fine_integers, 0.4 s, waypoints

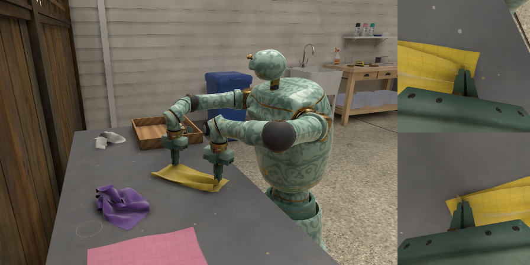R 580 -66 29, 0 0 -100, -60 80 0, 2. L 456 124 29, 0 0 -100, -59 81 0, 2. Base. Camera 844 1031 563, -30 -89 -33, -95 32 0
58041,-6592,2852,-9881,29813,-1,242,45609,12413,2860,-9755,29854,62,236,0,0,0

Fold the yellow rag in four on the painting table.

58173,-6500,2444,-9810,29825,62,314,45305,12289,2528,-9690,29873,78,312,-1,5,0
